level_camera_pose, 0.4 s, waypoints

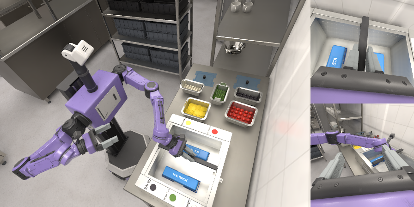R -313 691 415, 84 16 52, 55 -18 -82, 94. L 59 907 359, 72 59 -38, -46 -1 -89, 21. Base. Camera 1072, -12 77 63, 99 15 0
R422673354584516552555482418094 L515727340572559462454499411021 B500500500

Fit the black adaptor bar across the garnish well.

L515731340572558463454500411000
